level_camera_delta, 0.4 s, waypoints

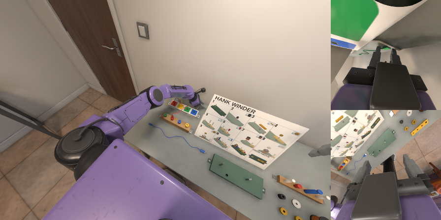R 455 327 33, 0 100 0, 48 0 -88, 94. L 290 690 519, 71 70 -2, 3 0 100, 30. Base. Camera 711, 0 82 57, 100 0 0

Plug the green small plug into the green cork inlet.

R500500500500498500500 L500502500501499500470 B500500500
